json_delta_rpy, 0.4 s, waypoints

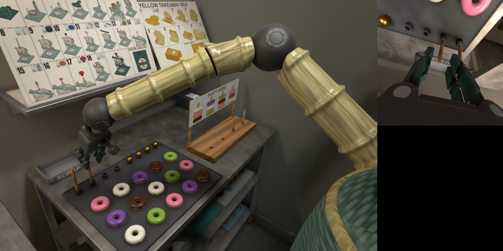R 746 378 143, 43 18 -88, -37 93 0, 36. Base. Camera 30 417 647, 75 -44 -49, -48 -87 4

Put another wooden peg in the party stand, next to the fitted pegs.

{"arm": {"position": {"x": 27.0, "y": 10.1, "z": -53.4}}, "base": {"forward": -0.2, "left": 0.0, "turn_left": 0.0}}
